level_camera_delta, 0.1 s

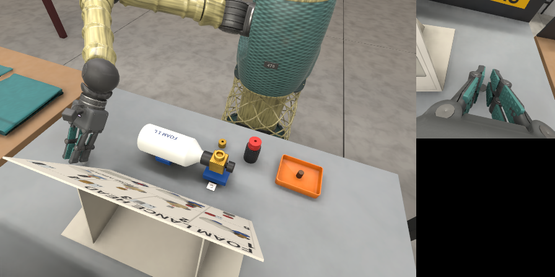R -349 511 366, -37 75 -55, -83 0 56, 15. Camera 563, 3 76 65, 100 -4 0

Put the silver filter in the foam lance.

R515463499500495500486
